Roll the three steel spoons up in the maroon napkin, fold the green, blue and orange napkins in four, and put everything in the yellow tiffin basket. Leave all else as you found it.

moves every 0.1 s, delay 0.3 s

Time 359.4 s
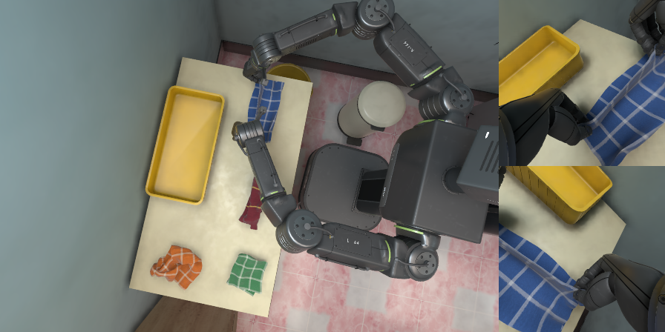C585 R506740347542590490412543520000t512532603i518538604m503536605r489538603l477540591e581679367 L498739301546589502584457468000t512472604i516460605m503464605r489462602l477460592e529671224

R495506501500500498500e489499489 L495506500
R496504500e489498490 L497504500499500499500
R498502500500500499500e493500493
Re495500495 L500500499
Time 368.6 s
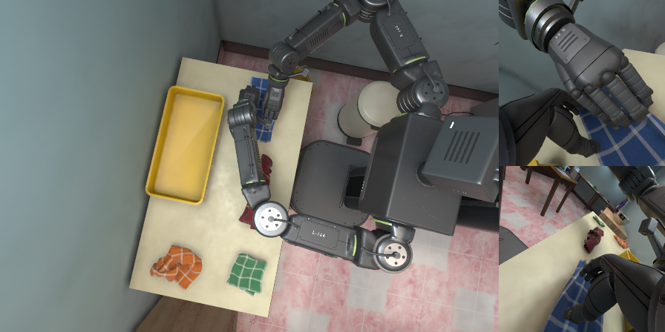C585 R520737321499600499479499402056t513505604i518573605m503573605r490574602l477576591e584684384 L501737325500600501479501402055t513495605i518426606m503427605r489426602l477424591e512687231

R501505498 L501504499
R501511498 L501511499
R501516498 L501516499
R501517498 L501517499
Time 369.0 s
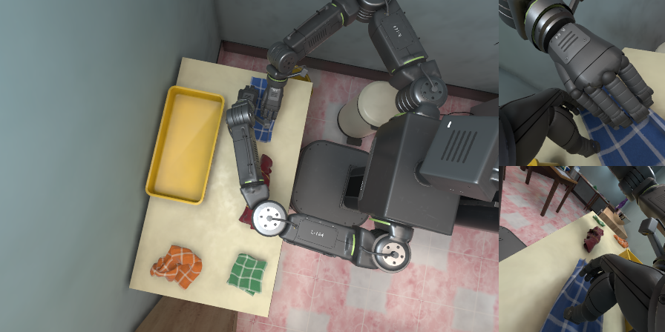C585 R519738321500600499479499402056t513505604i518573605m503573605r490574602l477576591e584684384 L500738325500600501479501402055t513495605i518426606m503427605r489426602l477424591e512687231

R501516499 L501517499
R501516499 L501515499
R501511499 L501511499
hold
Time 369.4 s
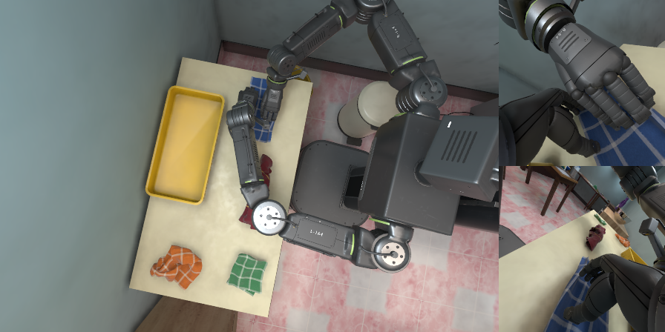C585 R519742321500600499479499402056t513505604i518573605m503573605r490574602l477576591e583686383 L500742325500600501479501402055t513495605i518426606m503427605r489426602l477424591e512689231

hold
hold
R500501499
hold
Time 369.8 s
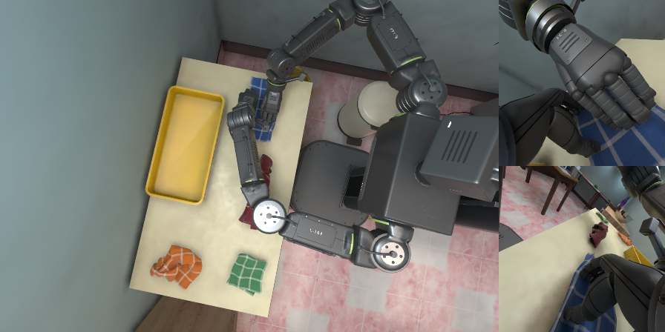C585 R519746321500600499479499402056t513505604i518573605m503573605r490574602l477576591e583688383 L500746325500600501479501402056t513495605i518426606m503427605r489426602l477424591e513691231

Rt500506500i500494500m500495500r500496500l500495500 Lt500496500i500503500m500505500r500505500l500505500
hold
Rt500506500i500494500m500495500r500495500l500496500 Li500503500m500505500r500505500l500504500
Rt500506500i500495500m500495500r500495500l500495500 Lt500496500i500504500m500505500r500505500l500504500
Rt500506500i500495500r500495500l500495500 Lt500496500m500505500r500505500l500505500
Rt500506500i500495500m500496500r500495500l500495500 Lt500495500i500504500m500505500r500505500
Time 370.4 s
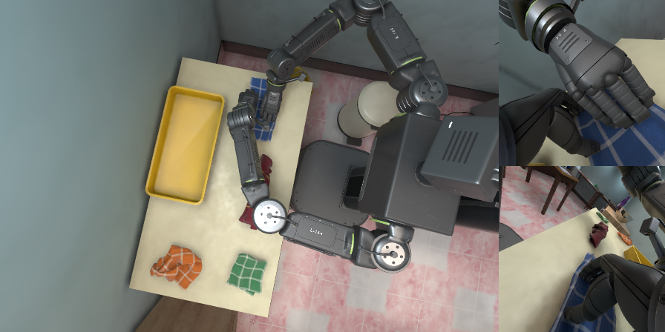C585 R519746321500600499479499402050t513506604i518569605m503570605r490571602l477571592e583688383 L500746325500600501479501402052t513494605i517429606m503430605r489430602l477429592e513692232

Ri500496500m500496500r500495500l500495500 Li500505500m500505500r500505500l500505500
Rt500505500i500495500m500496500r500495500l500495500 Lt500495500i500505500m500505500r500505500l500505500
Ri500496500m500496500r500494500l500495500 Lt500495500i500506500m500505500r500505500l500505500
Rt500505500i500496500m500496500r500494500l500495500 Lt500495500i500506500m500505500r500505500l500505500
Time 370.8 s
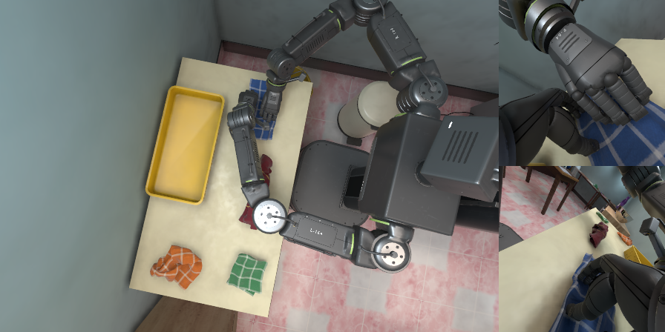C585 R519746321500600499479499402041t512511604i518564605m503565605r490565602l477566592e583688383 L500746325500600501479501402046t513492605i517432606m503435605r489436602l477434592e513692232

Rt500505500i500496500m500496500r500494500l500495500 Lt500495500i500506500m500505500r500505500l500505500
Ri500496500m500496500r500494500l500495500 Lt500494500i500507500m500505500r500505500l500505500
Rt500505500i500496500m500496500r500494500l500495500 Lt500494500i500507500m500505500r500505500l500505500
Rt500505500i500496500m500496500r500494500l500495500 Lt500494500i500507499m500505500r500505500l500505500
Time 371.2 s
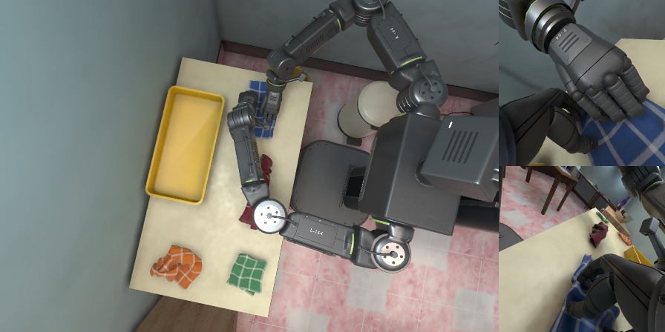C585 R519746321500600499479499402033t512514604i518559605m503560605r490558602l477559592e583688383 L500746325500600501479501402036t512489605i517439606m503441605r489442602l477440592e513692232

Rt501505500i500495500m500496500r500494500l500495500 Lt500494500i500507499m500505500r500505500l500505500
Rt501505500i500495500m500496500r500494500l500494500 Lt500493500i500506500m500505500r500505500l500505500
Rt501506500i500495500m500496500r500494499l501494500 Lt500493500i500505500m500505500r500505500l500505500
Rt500506500i500495500m500496500r500494499l501494500 Lt500493500i500505500m500505500r500505500l500505500
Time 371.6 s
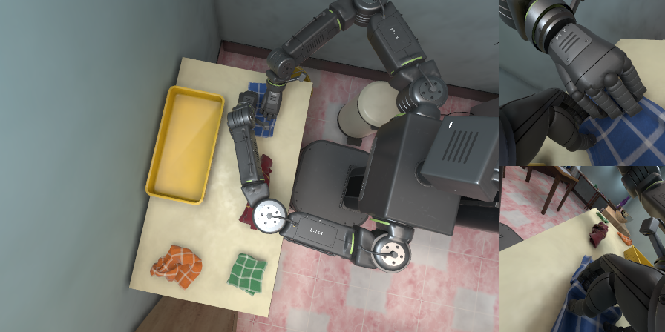C585 R519746321500600499479499402025t512517604i518554605m503555605r490551603l476553592e583688383 L500746325500600501479501402024t512484605i517446606m503447605r489448602l477446592e513692232

Rt500506500i500495500m500496500r500494500l500494500 Lt500492500i500506500m500505500r500505500l500505500
Rt500506500i500494500m500496500r500495500l500494500 Lt500492500i500505500m500505500r500505500l500506500
Rt500507500i500494500m500496501 Lt501491500i500507499m500505500r500505500l501506500
Rt500507500i500494499m500496501 Lt501491499i500506498m500506500r501504500
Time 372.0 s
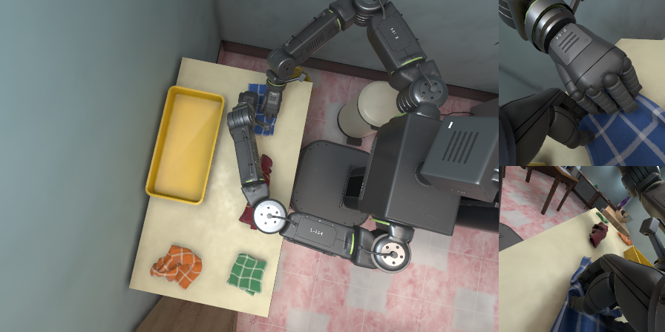C585 R519746321500600499479499402015t512522605i518549605m503550605r489543602l477546592e583688383 L500746325500600501479501402013t512479605i517453605m503453605r489454602l476453592e513691232

Rt501508499i500493498m500495500 Lt501490499
Rt501506499m500494500 Lt501493498i500499500m500501499
Rt502510498m500498499 L500503499t502482495i499506498m501504498r500501500
Rt503522493i498490496m501495497 Lt503472489i498513495m501507496
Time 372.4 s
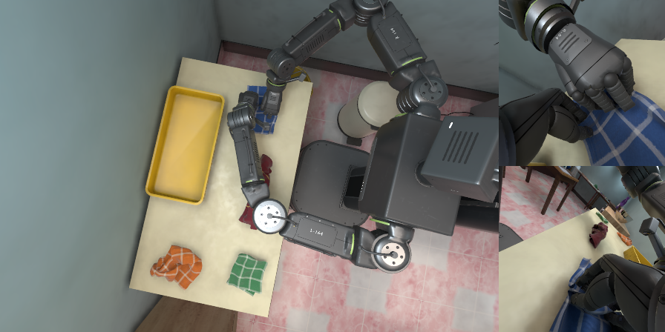C585 R519746321499600499479499402006t512525605i518543606m503545606r489539602l477540592e583688383 L500746325500600501479501402001t512473606i518459605m503459606r489460602l477459592e513691232

Rt504532487i497485493m501493496 Lt504466483i498517492m501510495
Rt505534484i497482491m501492496 Lt504466483
Lt504466483i496517492m501511495
hold
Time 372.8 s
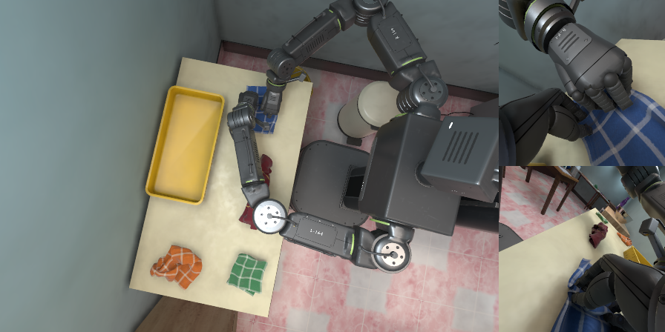C585 R519746321499600499479499402003t511527605i519541605m503543605r489539602l477540592e583688383 L500746325500600501479501402000t512471606i518458605m503459606r490462602l477460592e513692232

Lm500511494
hold
hold
L500502499
